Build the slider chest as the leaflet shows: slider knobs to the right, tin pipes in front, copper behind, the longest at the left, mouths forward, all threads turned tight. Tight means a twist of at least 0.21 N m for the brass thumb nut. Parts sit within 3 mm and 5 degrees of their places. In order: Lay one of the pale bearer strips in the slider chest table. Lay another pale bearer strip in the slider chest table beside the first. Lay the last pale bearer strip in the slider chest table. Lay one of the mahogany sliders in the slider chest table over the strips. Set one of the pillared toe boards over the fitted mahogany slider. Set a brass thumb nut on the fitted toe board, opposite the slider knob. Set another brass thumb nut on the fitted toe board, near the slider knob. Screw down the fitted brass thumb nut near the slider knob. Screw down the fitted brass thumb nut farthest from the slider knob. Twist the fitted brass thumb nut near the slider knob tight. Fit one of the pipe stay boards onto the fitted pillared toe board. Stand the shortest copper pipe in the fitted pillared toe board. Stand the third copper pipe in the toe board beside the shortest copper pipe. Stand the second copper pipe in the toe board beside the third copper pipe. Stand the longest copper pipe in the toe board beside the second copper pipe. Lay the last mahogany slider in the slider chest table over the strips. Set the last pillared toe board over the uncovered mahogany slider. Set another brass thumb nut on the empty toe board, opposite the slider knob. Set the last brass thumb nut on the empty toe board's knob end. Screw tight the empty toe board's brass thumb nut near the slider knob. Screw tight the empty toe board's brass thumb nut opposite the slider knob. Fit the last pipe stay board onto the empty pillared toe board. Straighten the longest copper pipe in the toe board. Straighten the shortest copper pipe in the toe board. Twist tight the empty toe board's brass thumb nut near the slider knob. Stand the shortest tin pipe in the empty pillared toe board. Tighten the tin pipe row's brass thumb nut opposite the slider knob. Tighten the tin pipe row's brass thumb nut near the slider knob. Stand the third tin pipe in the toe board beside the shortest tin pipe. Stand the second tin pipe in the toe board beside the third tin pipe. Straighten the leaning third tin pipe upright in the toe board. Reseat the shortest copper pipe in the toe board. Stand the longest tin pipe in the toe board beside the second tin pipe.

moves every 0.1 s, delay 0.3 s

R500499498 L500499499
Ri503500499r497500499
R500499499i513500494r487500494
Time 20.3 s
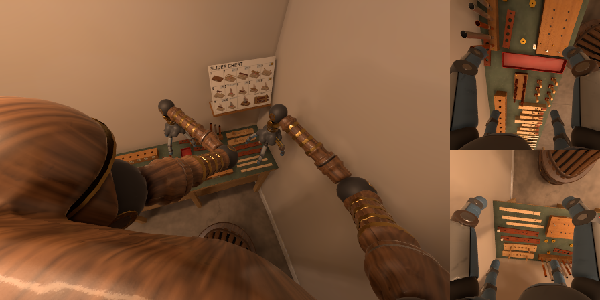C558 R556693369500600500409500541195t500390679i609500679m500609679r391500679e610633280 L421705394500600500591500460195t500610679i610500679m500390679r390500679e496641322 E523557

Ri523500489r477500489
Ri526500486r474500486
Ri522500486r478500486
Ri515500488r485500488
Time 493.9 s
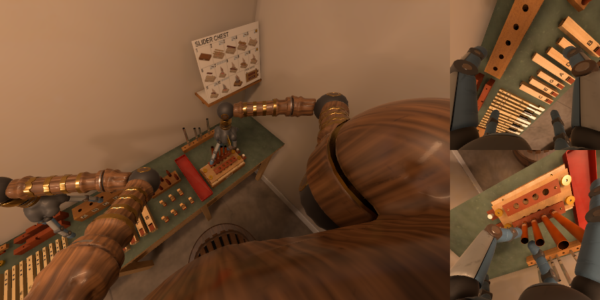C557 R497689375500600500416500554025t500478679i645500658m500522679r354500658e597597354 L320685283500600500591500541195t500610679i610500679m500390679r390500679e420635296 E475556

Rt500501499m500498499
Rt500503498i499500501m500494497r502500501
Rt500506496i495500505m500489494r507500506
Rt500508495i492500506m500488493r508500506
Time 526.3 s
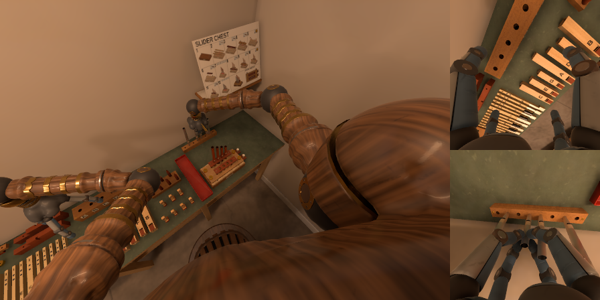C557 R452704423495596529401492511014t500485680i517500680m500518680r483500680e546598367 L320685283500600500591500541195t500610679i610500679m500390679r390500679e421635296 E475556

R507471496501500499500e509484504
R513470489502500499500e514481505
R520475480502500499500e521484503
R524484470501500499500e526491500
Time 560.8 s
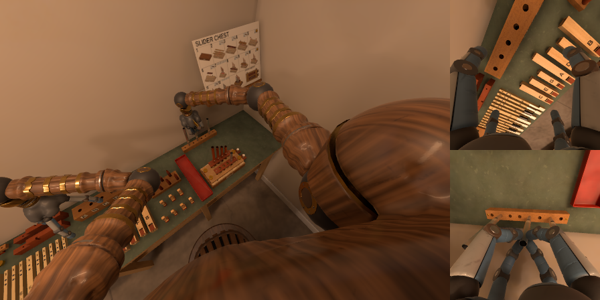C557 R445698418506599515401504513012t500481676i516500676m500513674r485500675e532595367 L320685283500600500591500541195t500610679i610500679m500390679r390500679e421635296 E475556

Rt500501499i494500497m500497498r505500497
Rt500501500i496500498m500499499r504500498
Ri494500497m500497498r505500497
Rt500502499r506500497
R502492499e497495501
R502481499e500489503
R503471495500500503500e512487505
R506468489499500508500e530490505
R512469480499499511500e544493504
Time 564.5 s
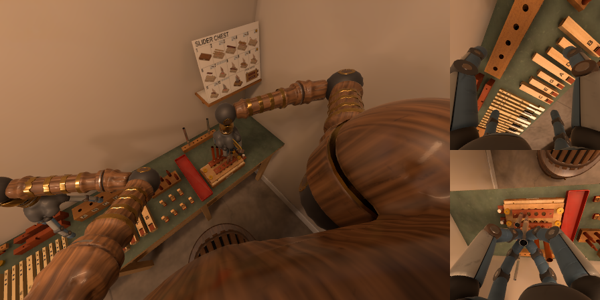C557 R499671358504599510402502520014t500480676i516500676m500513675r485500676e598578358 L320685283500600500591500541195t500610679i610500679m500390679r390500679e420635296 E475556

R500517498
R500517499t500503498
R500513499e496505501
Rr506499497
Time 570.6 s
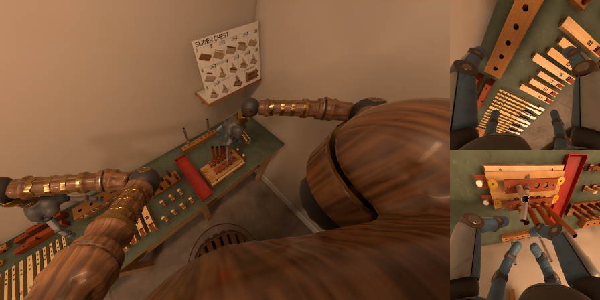C557 R497676382461591510410460514070t500441679i525500679m500530676r475500679e621591338 L320685283500600500591500541195t500610679i610500679m500390679r390500679e420635297 E475556

R484509548503499517500m500513501e482538497
R484509548503500517500m500513501e476542498
R485509548502500518500m500512500e470545498
R485509546502500518500m500508500e463547498
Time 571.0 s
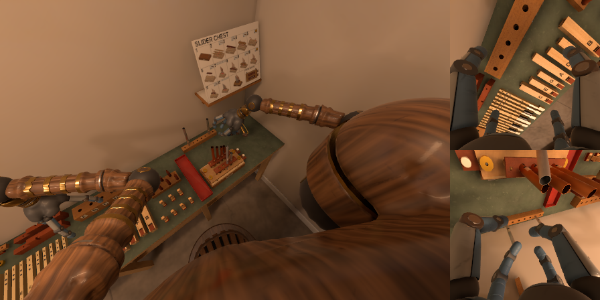C557 R490680403439578510423438511086t500440679i525500679m500546678r475500679e618603335 L319685283500600500591500541195t500610679i610500679m500390679r390500679e420635296 E475556

R484509542503500518500e458544499
R482511535503500517500e455538502
R479512522502501512500
R477512510501501507500
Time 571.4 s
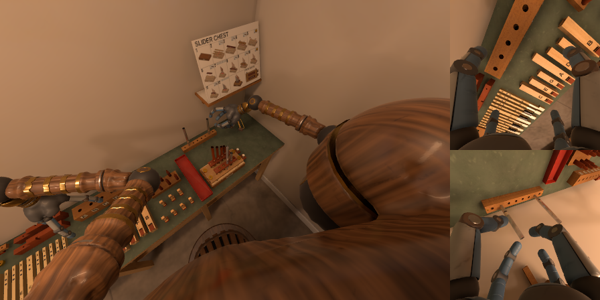C557 R483683424420559511441420508099t500440679i525500679m500559679r475500679e606621335 L319685283500600500591500541195t500610679i610500679m500390679r390500679e420635296 E475556

R478510504501501504500
R480509501
R482508500
R485506500
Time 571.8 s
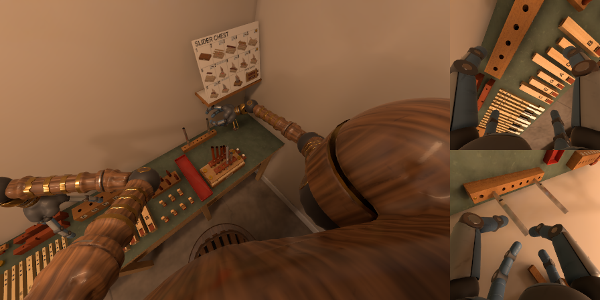C557 R474688433412546511455411507100t500440679i525500679m500559679r475500679e590633336 L320685283500600500591500541195t500610679i610500679m500390679r390500679e420635296 E475556

R491503500
hold
hold
hold
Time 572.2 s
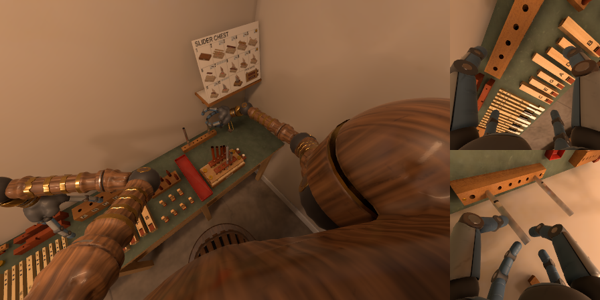C557 R468691434411545512456411506100t500440679i525500679m500559679r475500679e583636338 L320685283500600500591500541195t500610679i610500679m500390679r390500679e420635296 E475556

hold
Ri492500500r508500500
hold
Ri492500500r508500500
Ri495500499r506500500
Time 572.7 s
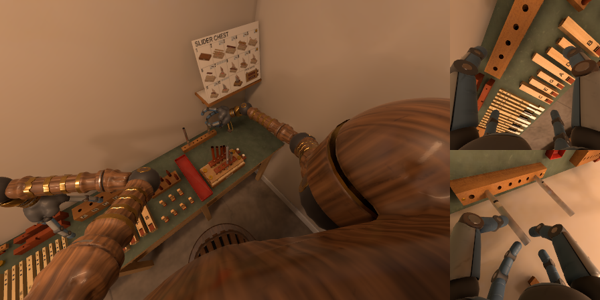C557 R467692434412545512455411506100t500440679i525500679m500559679r475500679e582636338 L320685283500600500591500541195t500610679i610500679m500390679r390500679e420635296 E475556

hold
Ri496500499r504499499
Ri494499498r506499498
Ri492499498r507499497
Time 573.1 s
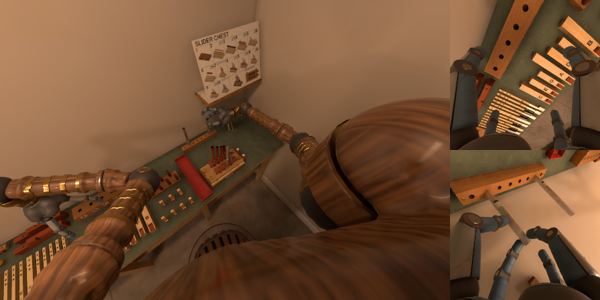C557 R467692434412545512455411506100t500440679i517500679m500559679r482500679e583636338 L320685283500600500591500541195t500610679i610500679m500390679r390500679e420635296 E475556

Ri490499497r509499496
Ri489499495r510498495
Ri489499494r511498494
hold
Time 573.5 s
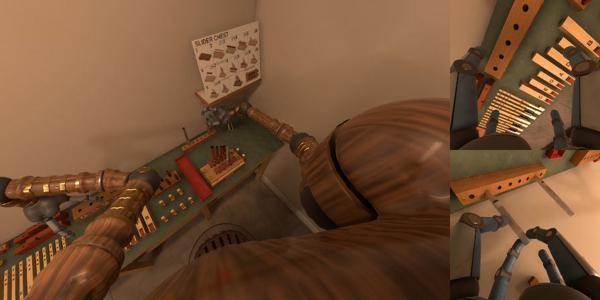C557 R467692434412545512455411506100t500440679i516500680m500559679r484500680e583636338 L320685283500600500591500541195t500610679i610500679m500390679r390500679e420635296 E475556

R500497498
R501488497e505493504
R502477496502501499500
R506475489505502498500
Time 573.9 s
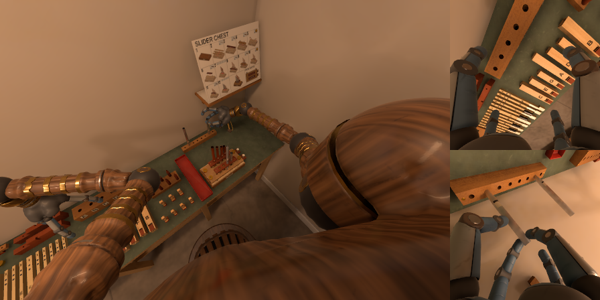C557 R467692434412545512455411506100t500440679i515499680m500559679r484499680e583636338 L320685283500600500591500541195t500610679i610500679m500390679r390500679e420635296 E475556

R512480479507502497500
R518485468507502495500e538492482
R522487460506502493500e544483482
R524488455504502492500e545477483
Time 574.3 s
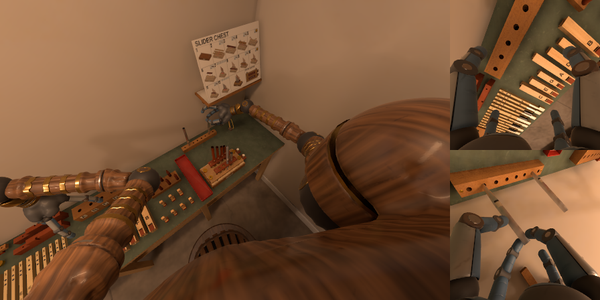C557 R469684431413547517453412503100t500440679i515498680m500559679r484498680e590633336 L320685283500600500591500541195t500610679i610500679m500390679r390500679e420635296 E475556

R524489454503502491500e542474485
R524489454502502490500e537474485
R523489454501502490500
R523489454501502490500
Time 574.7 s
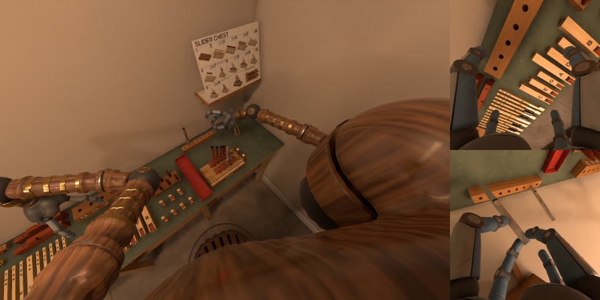C557 R479679414419554524444417498100t500440679i515498680m500560679r484498680e609626328 L320685283500600500591500541195t500610679i610500679m500390679r390500679e420635296 E475556

R523489454501502490500
R523488454500502490500
R523487455500502490500
R522487455500502490500
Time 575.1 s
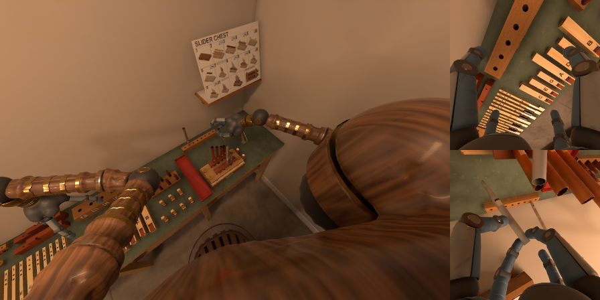C557 R488675397428563529434425499100t500440679i515499680m500560679r484498680e625618317 L319685283500600500591500541195t500610679i610500679m500390679r390500679e420635296 E475556

R520487455499502491500
R517486456498502494500
R513485457497501498500e515487481
R504485459495499504500e517476488
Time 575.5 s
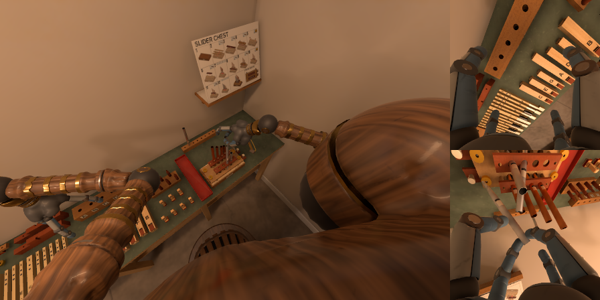C557 R500669375440573533423436501100t500440679i515499680m500560679r484498680e633616305 L319685284500600500591500541195t500610679i610500679m500390679r390500679e420635297 E475556

R496486462493498509500e517467495
R489488468492496513500e513474495
R485491475492495515500e508487493
R485495485493495516500e505489499
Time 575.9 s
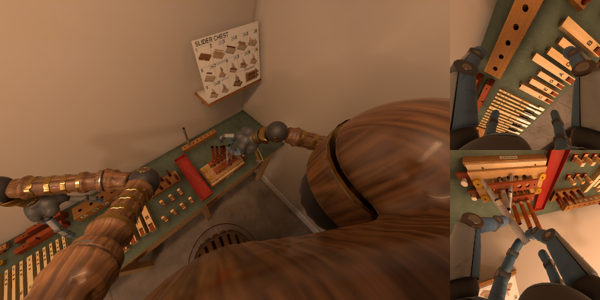C557 R503663357439574529424435505100t500440679i515499680m500560679r484498680e641610295 L319685284500600500591500541195t500610679i610500679m500390679r390500679e420635297 E475556

R488500494495495516500
R493504504497496513500
R497506510499496509500
R499507512500497507500e497469533
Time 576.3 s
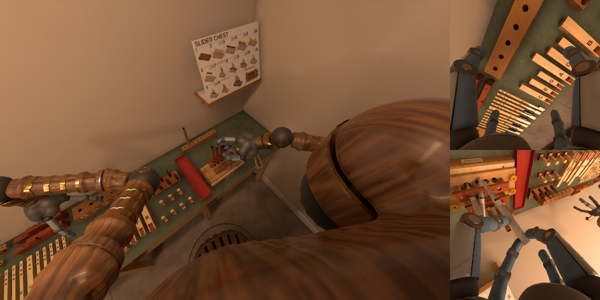C557 R497659347423561518440421509100t500440679i515499680m500560679r484498680e645603291 L319685284500600500591500541195t500610679i610500679m500390679r390500679e420635297 E475556

R500508513500498506500e495482525
R500507513501498506500e495505508
R499503507e497511500
Re498505501
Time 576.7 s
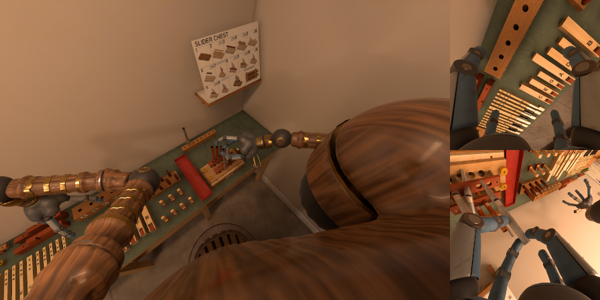C557 R495661350415550514450414507100t500440679i515499680m500560679r484498680e645593300 L319685284500600500591500541195t500610679i610500679m500390679r390500679e420635297 E475556

hold
hold
hold
hold
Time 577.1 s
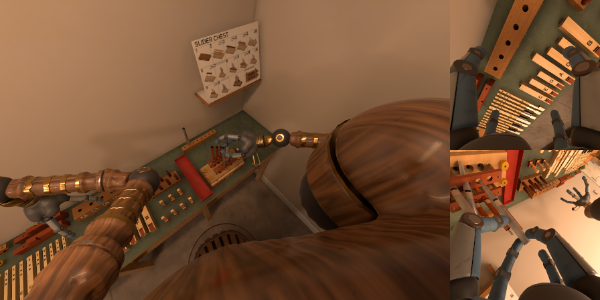C557 R495663354412546512455411506100t500440679i515499680m500560679r484498680e644594301 L319685284500600500591500541195t500610679i610500679m500390679r390500679e420635297 E475556

R500507498502499502500
R499514497503497503500e495538479
R499518497503498502500e493532486
R499520498
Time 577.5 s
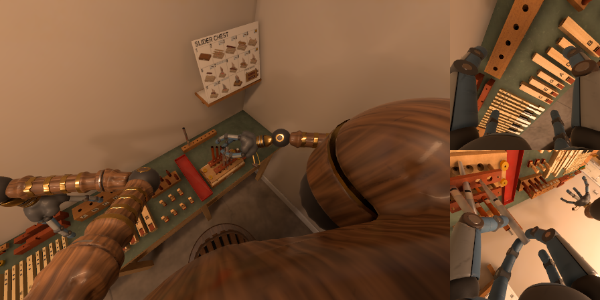C557 R495664354412545512455411505100t500440679i515499680m500560679r484498680e645594301 L319685284500600500591500541195t500610679i610500679m500390679r390500679e420635297 E475556

R499521499
R499519499
R500512499
hold
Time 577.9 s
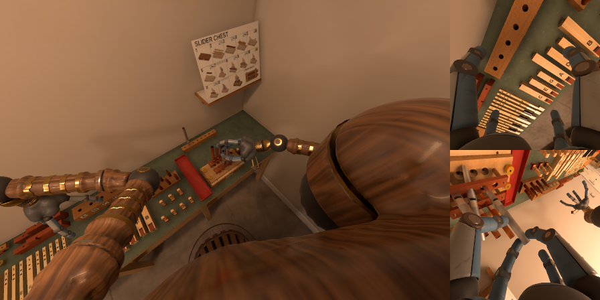C557 R495672354410542512457410501100t500440679i515499680m500560679r484498680e642608293 L319684284500600500591500541195t500610679i610500679m500390679r390500679e420635297 E475556

hold
hold
hold
R499502499
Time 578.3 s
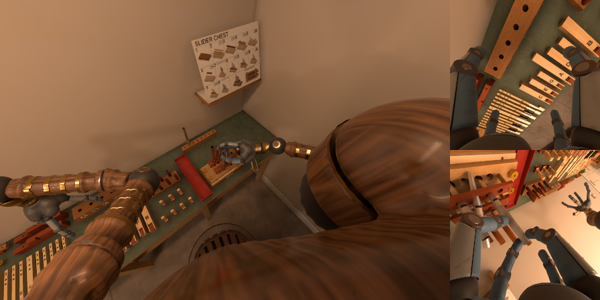C557 R495676354410543512457410502100t500440679i515499680m500560679r484498680e641613291 L319684284500600500591500541195t500610679i610500679m500390679r390500679e420635297 E475556

R499504499
R500505499499501500500
R500504498
R500503498500500500500
